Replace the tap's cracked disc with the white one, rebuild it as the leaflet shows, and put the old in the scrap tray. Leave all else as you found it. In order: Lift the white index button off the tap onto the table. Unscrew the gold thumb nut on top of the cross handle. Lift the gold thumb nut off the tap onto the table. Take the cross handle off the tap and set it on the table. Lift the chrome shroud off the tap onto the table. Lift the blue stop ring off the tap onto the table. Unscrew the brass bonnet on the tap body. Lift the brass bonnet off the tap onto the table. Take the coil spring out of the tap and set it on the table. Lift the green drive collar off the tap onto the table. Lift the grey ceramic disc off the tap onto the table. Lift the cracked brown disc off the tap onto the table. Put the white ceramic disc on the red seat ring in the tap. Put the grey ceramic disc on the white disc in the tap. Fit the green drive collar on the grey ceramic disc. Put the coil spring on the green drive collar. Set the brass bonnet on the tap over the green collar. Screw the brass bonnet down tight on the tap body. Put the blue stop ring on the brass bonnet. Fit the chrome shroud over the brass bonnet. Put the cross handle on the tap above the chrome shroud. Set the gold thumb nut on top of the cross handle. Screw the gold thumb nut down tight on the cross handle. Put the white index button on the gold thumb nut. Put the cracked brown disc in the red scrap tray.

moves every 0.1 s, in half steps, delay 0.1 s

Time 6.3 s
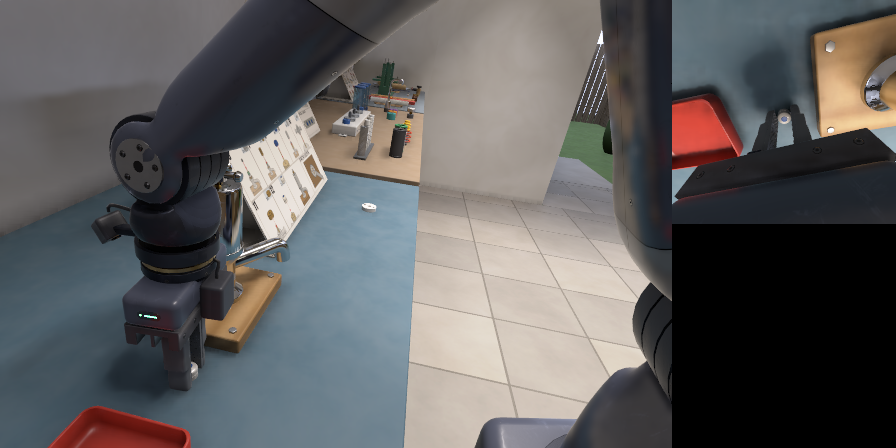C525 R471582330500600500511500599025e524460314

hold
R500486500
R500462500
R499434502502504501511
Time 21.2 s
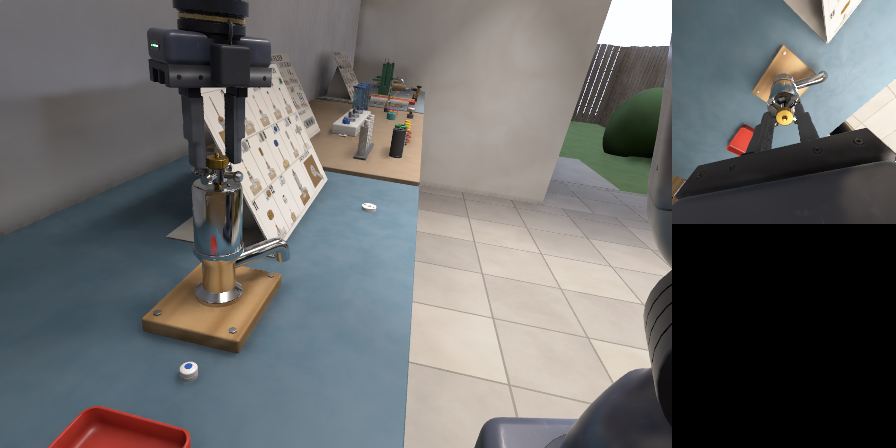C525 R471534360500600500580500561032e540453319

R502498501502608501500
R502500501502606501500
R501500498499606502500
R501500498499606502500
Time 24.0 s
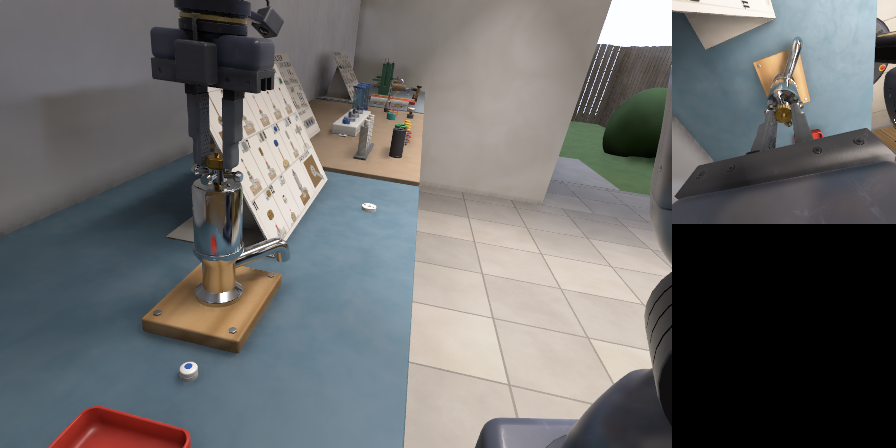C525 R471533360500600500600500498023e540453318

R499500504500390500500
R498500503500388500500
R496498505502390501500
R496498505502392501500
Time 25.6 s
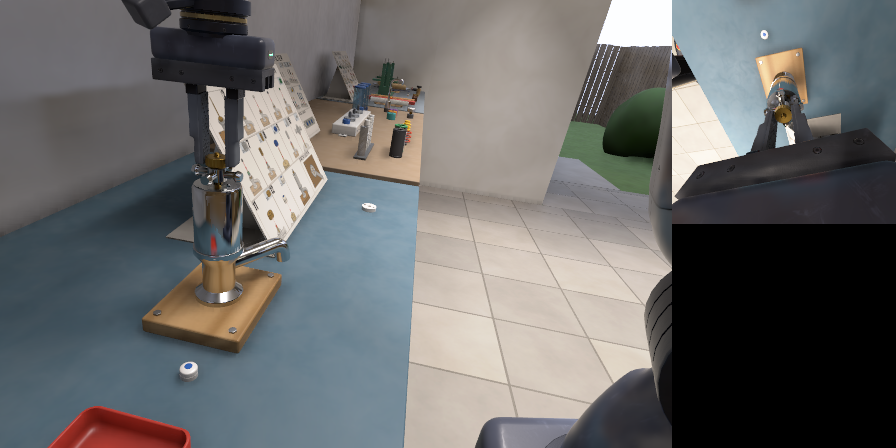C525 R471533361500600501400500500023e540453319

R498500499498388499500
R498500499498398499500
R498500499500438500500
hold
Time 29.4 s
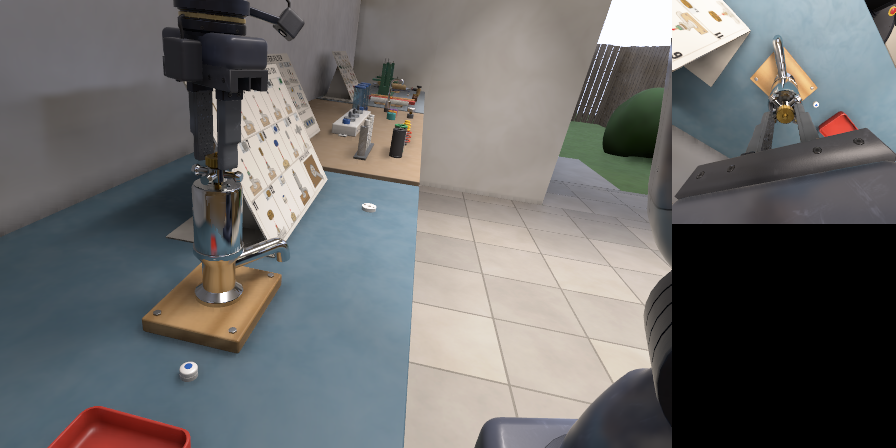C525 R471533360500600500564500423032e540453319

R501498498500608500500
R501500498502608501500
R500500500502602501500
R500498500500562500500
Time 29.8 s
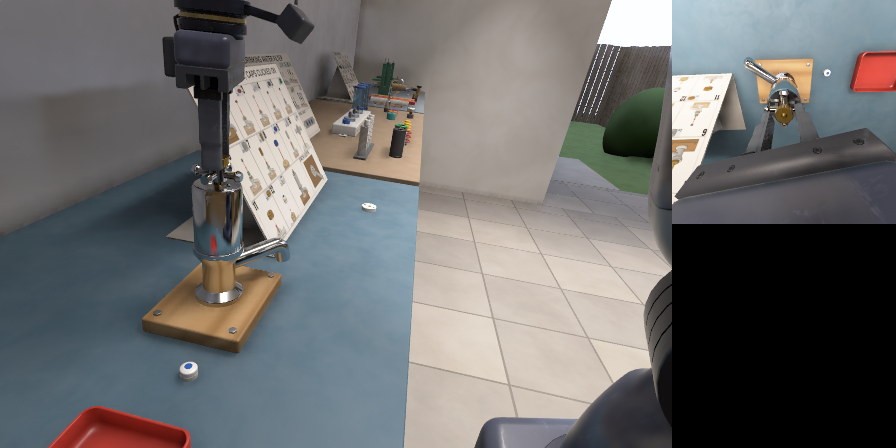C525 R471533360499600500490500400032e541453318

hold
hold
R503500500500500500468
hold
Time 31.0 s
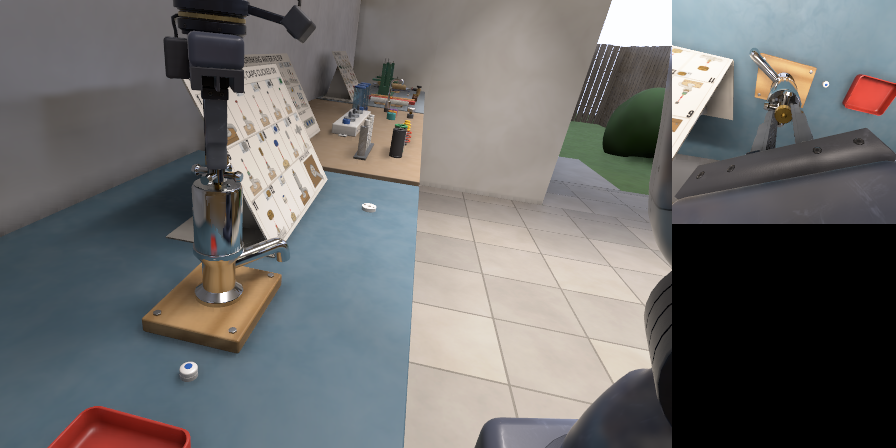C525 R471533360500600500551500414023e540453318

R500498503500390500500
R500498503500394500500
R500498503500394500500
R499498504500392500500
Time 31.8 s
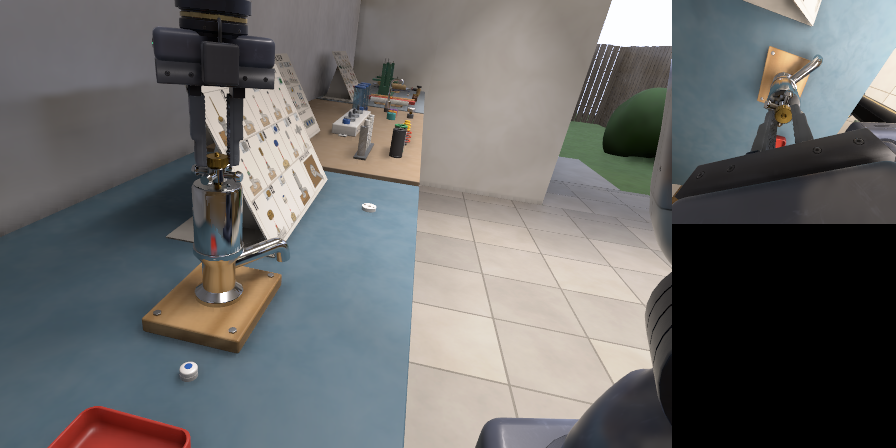C525 R472533360500600500582500557023e540453319

R498498503502392501500
R498498503502392501500
R496498502500392500500
R496498502499392502500
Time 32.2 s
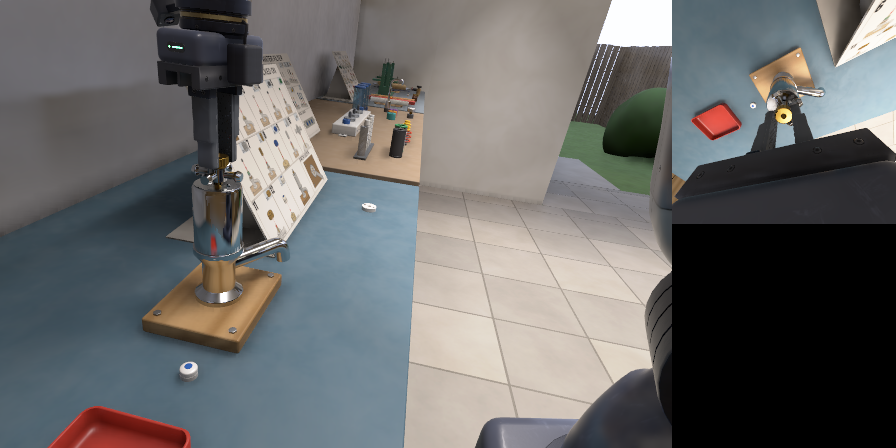C525 R472533360501600500515500599023e540453319

R496498502499392502500
R496498502500390503500
R496498502499394502500
R496498499499392502500
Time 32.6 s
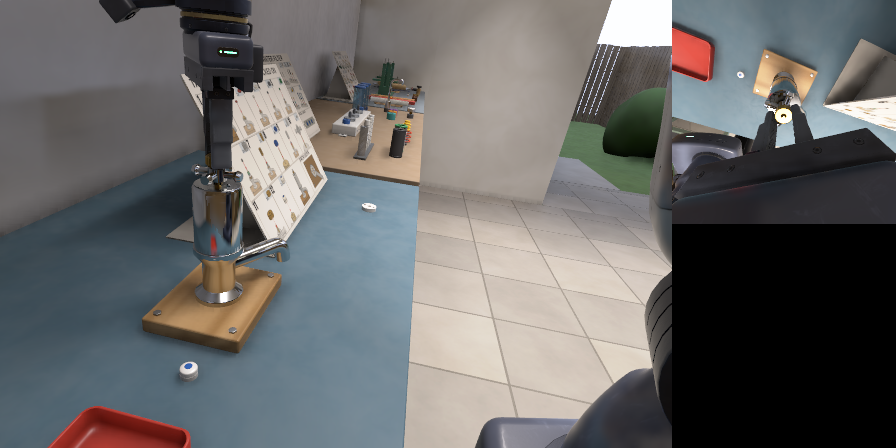C525 R472533360500600500446500584023e540453318

R496498499499392502500
R496498499499392502500
R497496500499392502500
R498496499500392500500
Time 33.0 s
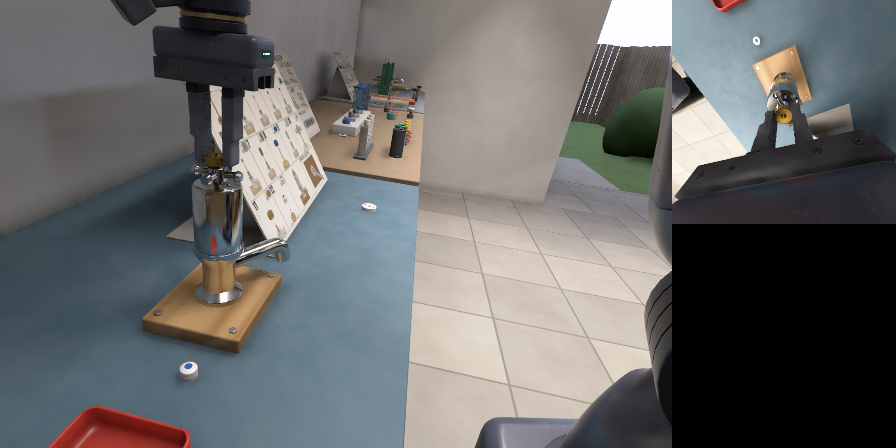C525 R471533360500600500402500519023e540453319

R498496499500392500500
R498496499499392502500
R498496499499402502500
R500496500500438500500
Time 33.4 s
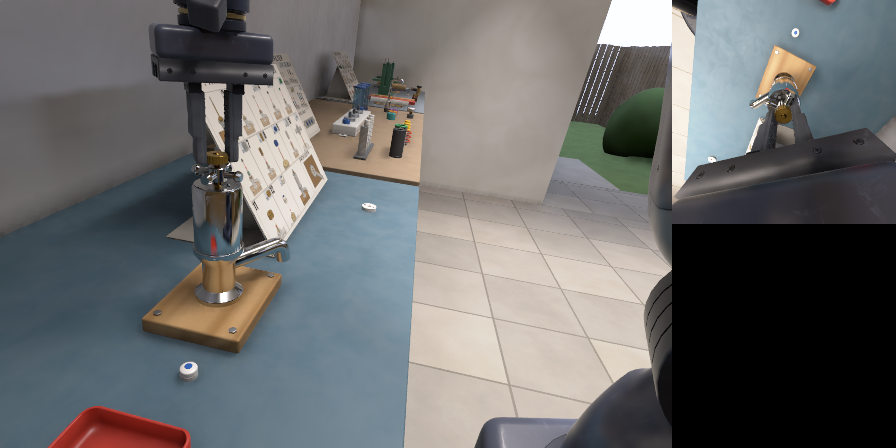C525 R471533360500600500418500443023e540453319

R500496500500476500500
hold
hold
R500480500
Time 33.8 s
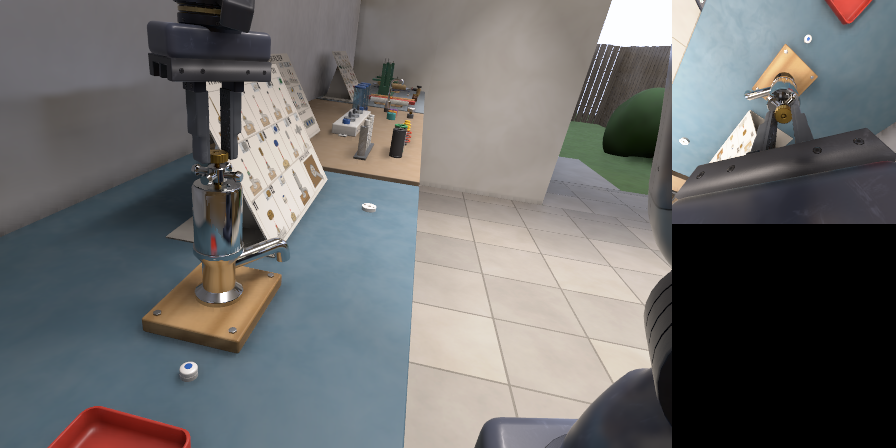C525 R471532360500600500431500428023e540453319

R504462498
R521456489502506501500
R541458477500516500500
R552478470500526500500
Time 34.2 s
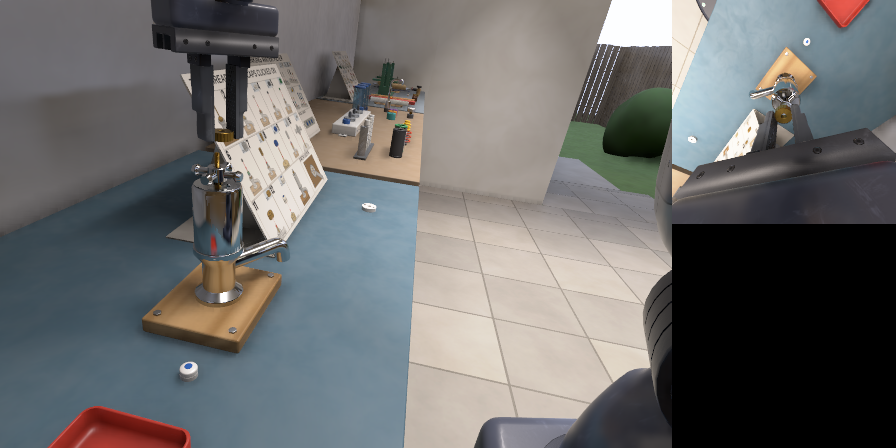C525 R475524358500600500427500432023e546451315

R555500469500534500500
R551516474498536499500
R544526476498536499500
R536536480500536500500
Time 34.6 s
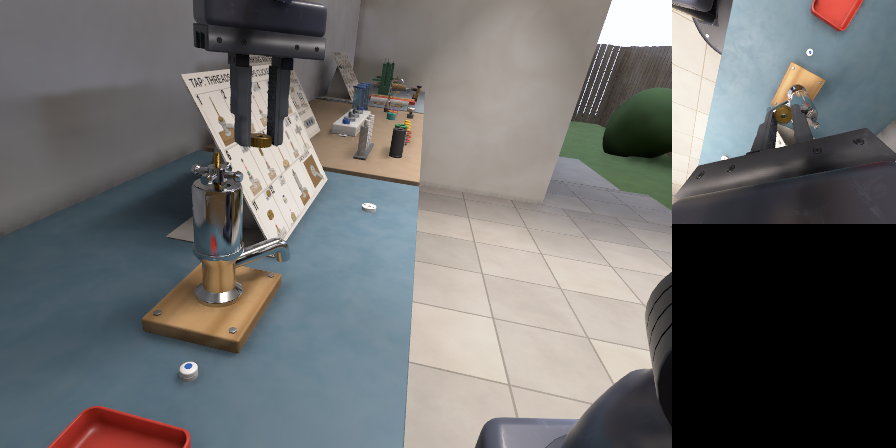C525 R486527352500600500412500453023e555448310

R531542484500538500500
R526546487500538500500
R520548488500536500500
R519552489500536500500
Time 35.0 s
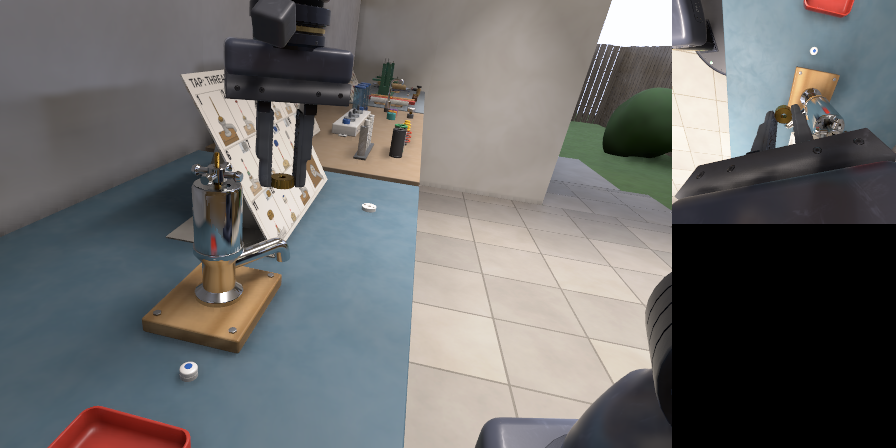C525 R492537349500600500402500480023e558447308

R516552492500536500500
R513552493500536500500
R511554493500536500500
R509554495500536500500
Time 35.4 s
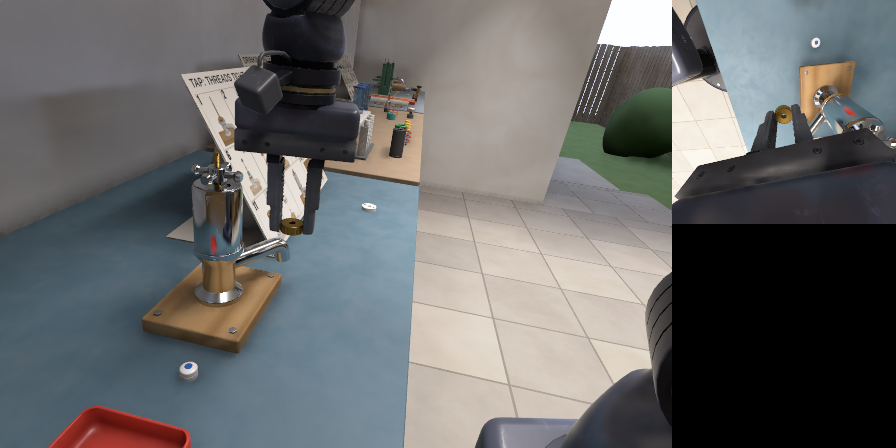C525 R495549347500600500400500508023e556448310

R508552496500536500500
R507554498500538500500
R505556497500538500500
R505560497500536500500
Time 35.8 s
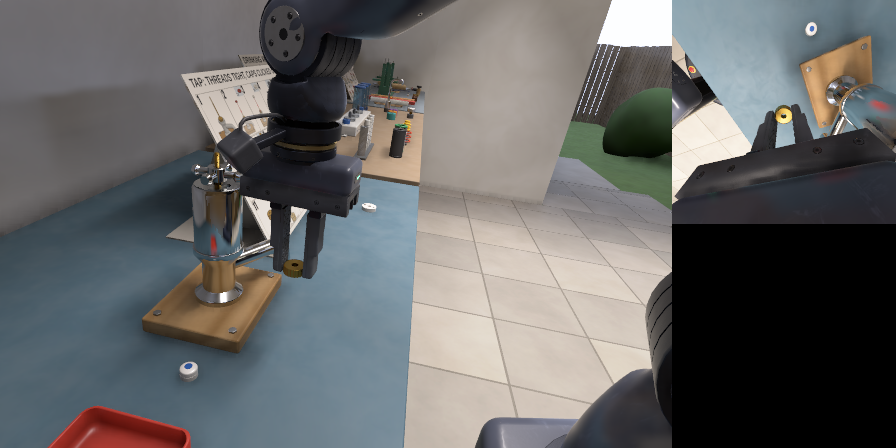C525 R496561347500600500407500536023e551449313

R504568498502534501500
R503578500500524500500
R501580498500514500500
R501558498
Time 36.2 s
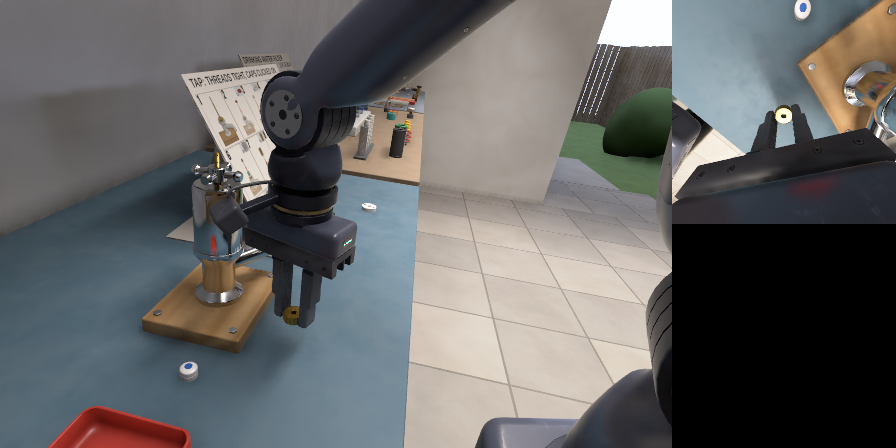C525 R496577347500600500415500553023e540453319

R501532498
R503512500
hold
hold
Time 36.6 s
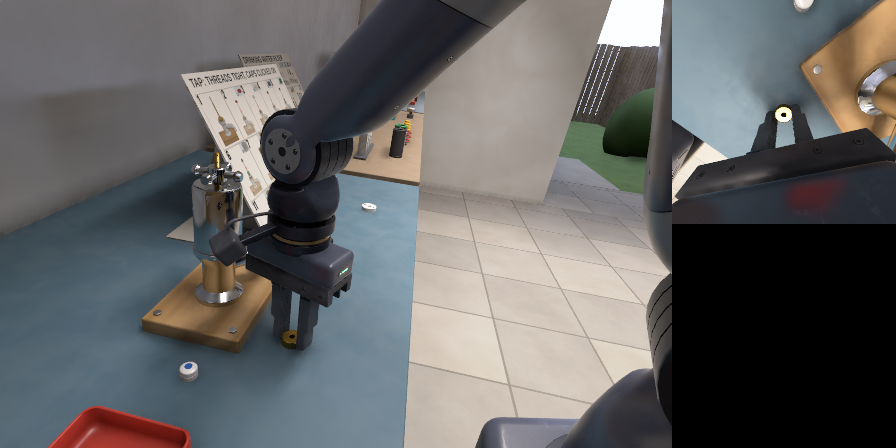C525 R496581346500600500415500553023e538455321

R502508501500500500513
hold
hold
hold
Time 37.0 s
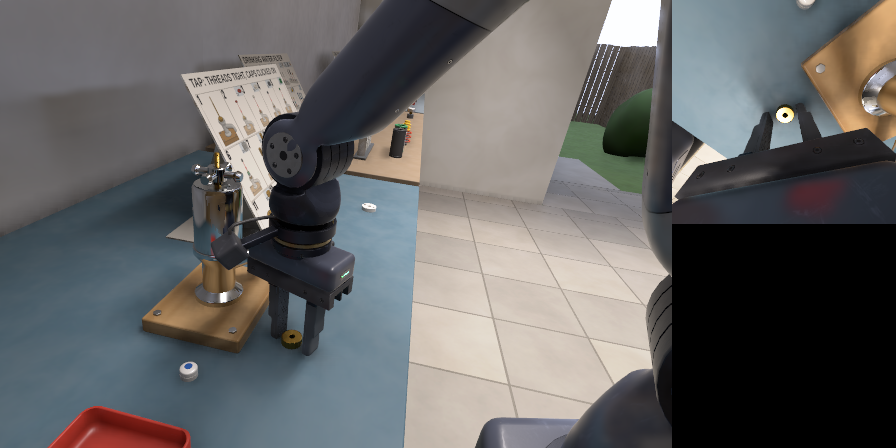C525 R497582346500600500415500553036e538455321

R499484502
R499454502
R497422500500506500524
R497402500500512497500
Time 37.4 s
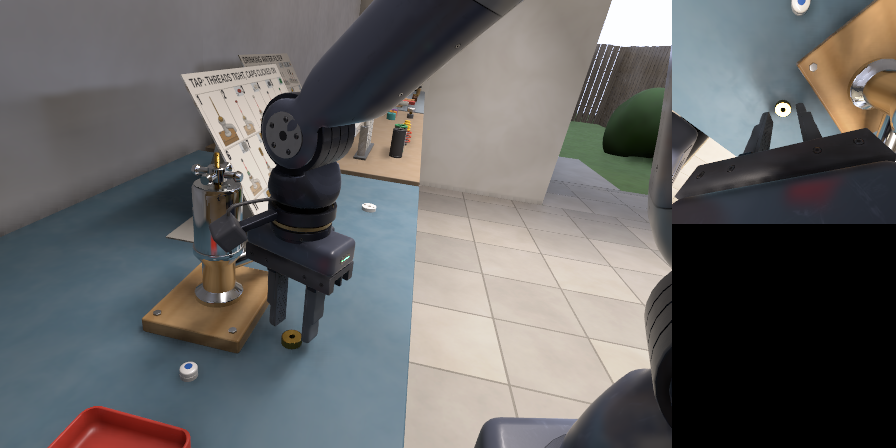C525 R496573347499600500416500555041e544452317

R495392503500516497500
R491388505500520500500
R485388509500522500500
R480388512500522500500
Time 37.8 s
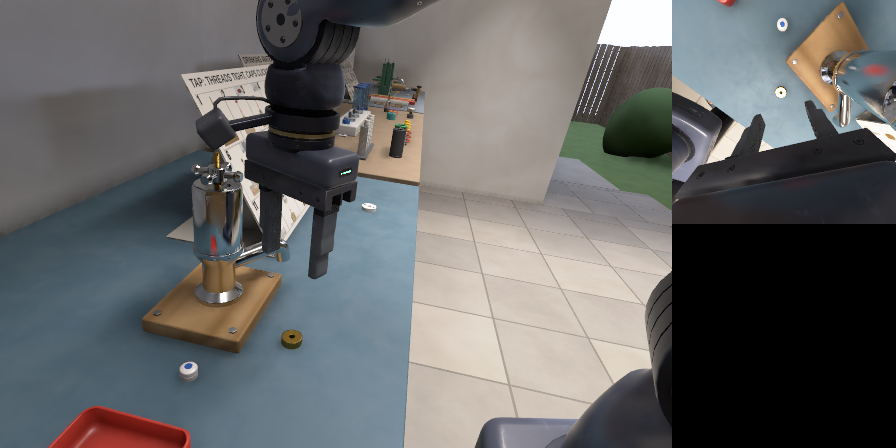C525 R494549348500600500425500566060e555448310

R471396518500522500500
R459402523498522499500
R441420533498522499500
R423446543500522500500
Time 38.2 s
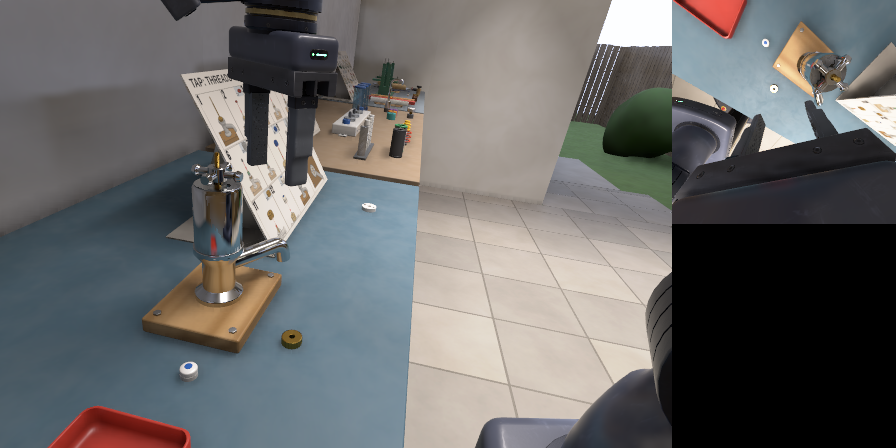C525 R487529351500600500435500576060e556447309

R420482544500518500500
R436526536500512500500
R459552523
R483558509
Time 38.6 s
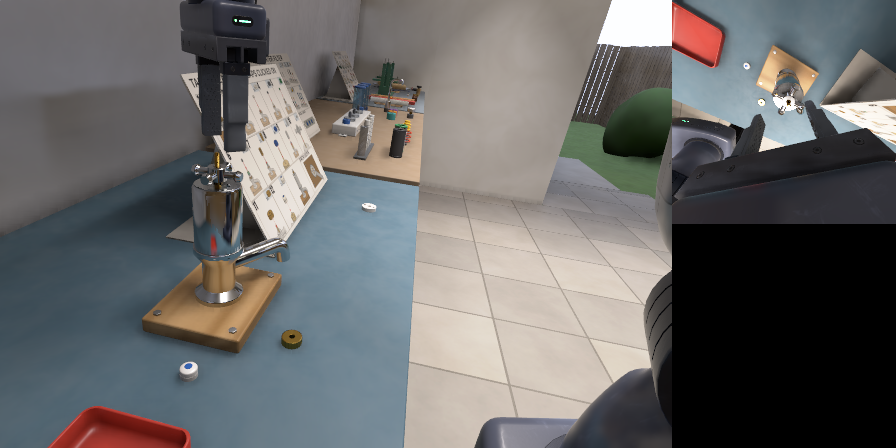C525 R472528359500600500445500583060e543452317

R499548502
R503532500
R503518500
hold
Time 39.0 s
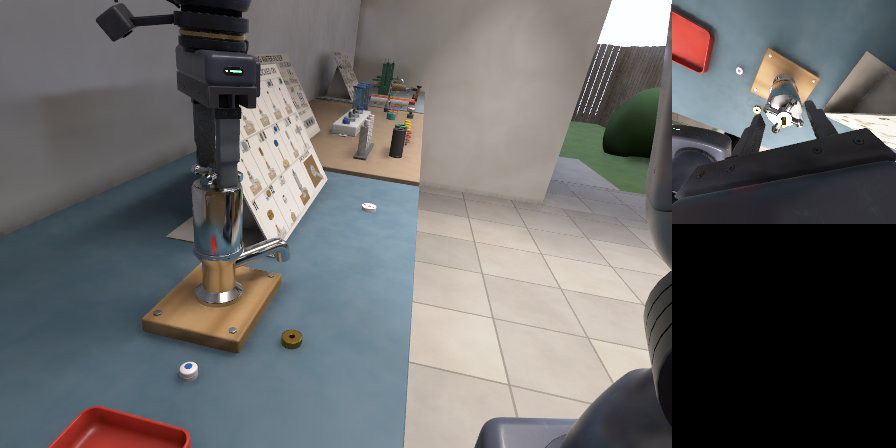C525 R471538360500600500445500583060e539454319

hold
R501498498500500500460
R501498498500500500460
R500500500500500500460
R502500501500500500460
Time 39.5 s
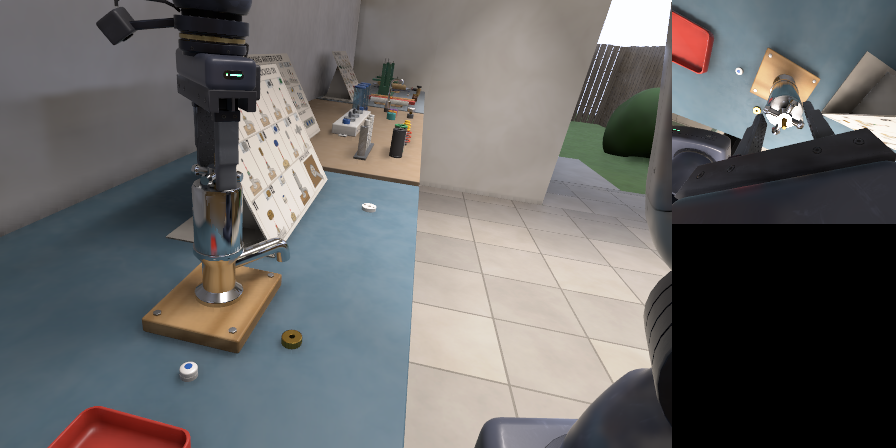C525 R471538360500600500445500583046e539454319

R502500501500500500460
hold
hold
hold
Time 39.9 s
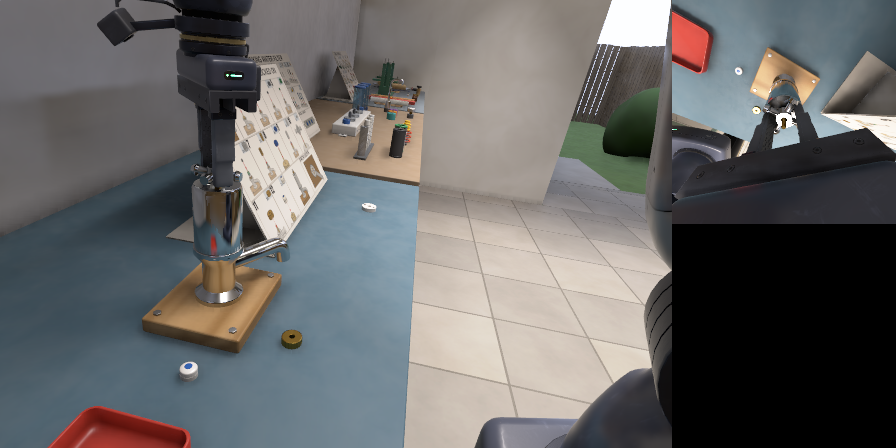C525 R471538360500600500445500583031e539454319

R500462500
R496426499
R480424497502504501500
R458446492500510500500
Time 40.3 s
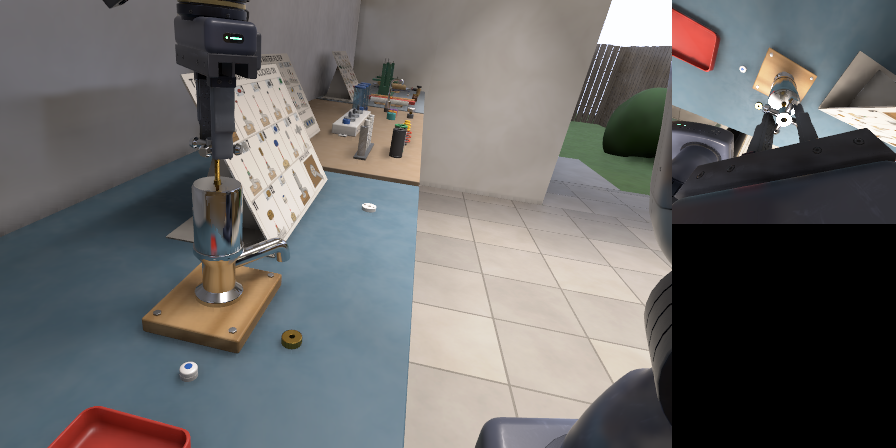C525 R470527360500600500446500584031e540453318

R439476487500520500500
R427502486500530500500
R430526486500536500500
R440542489500536503500
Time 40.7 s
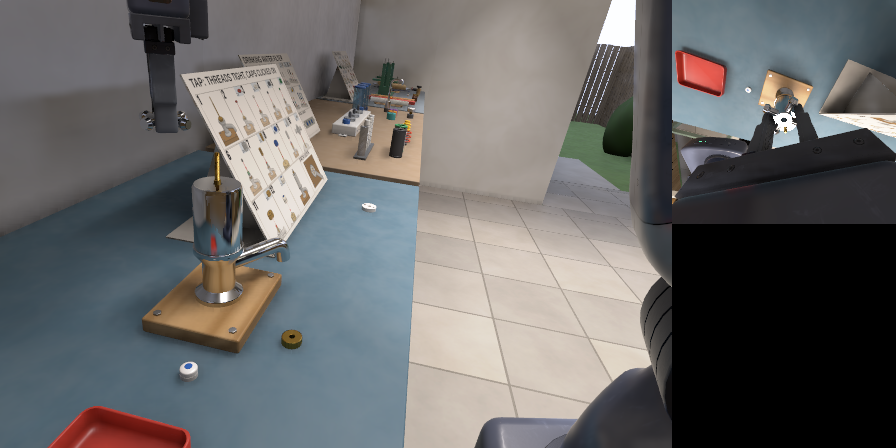C525 R455526357501600500464500593031e529459320

R456554491500534503500
R465562493499536502500
R472566493500536500500
R478568495502536501500
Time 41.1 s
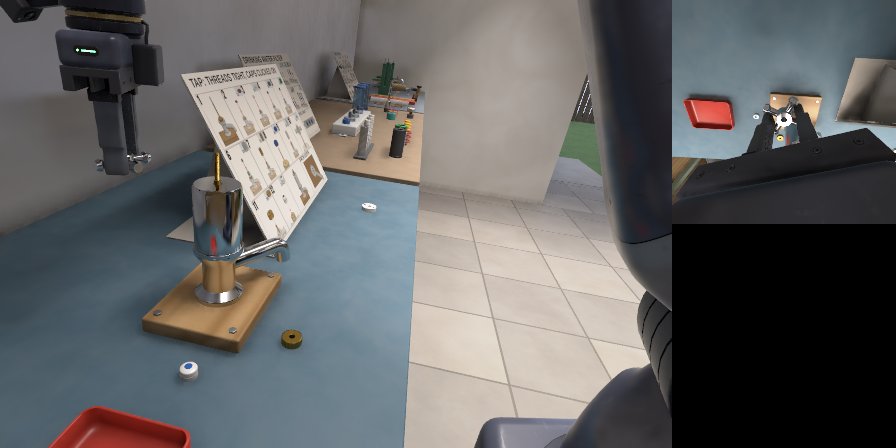C525 R447537355500600500487500599031e523463322

R484570498502534501500
R488570499500534500500
R491570495500536500500
R492572497500536503500
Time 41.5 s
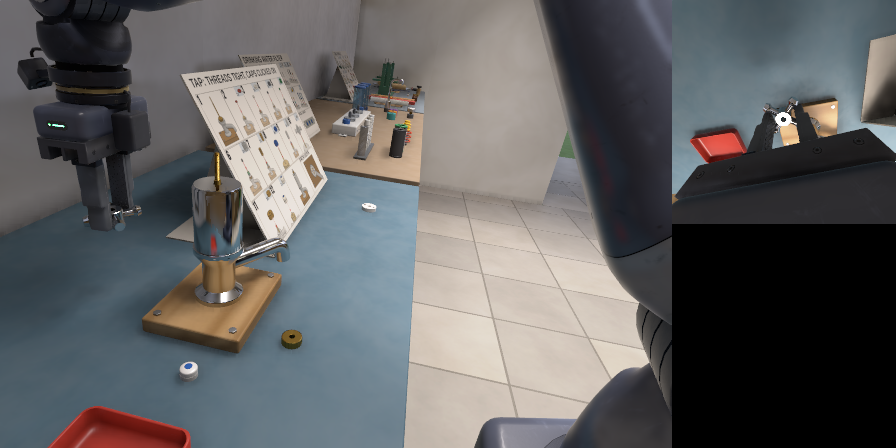C525 R443555355501600500517500599030e515469324

R497580498500534503500
R498584499500530500500
R500584500500522500500
R500578500500512500500
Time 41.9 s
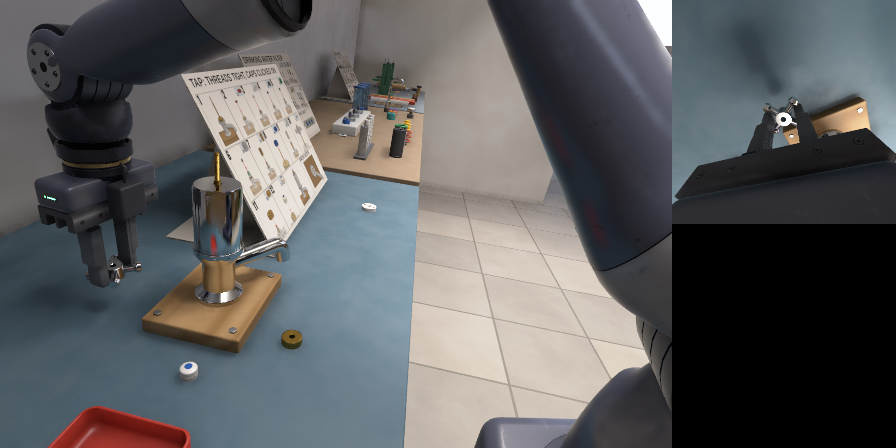C525 R442574354500600500539500592030e510475326

R503558500
R503530500
R503508500
hold
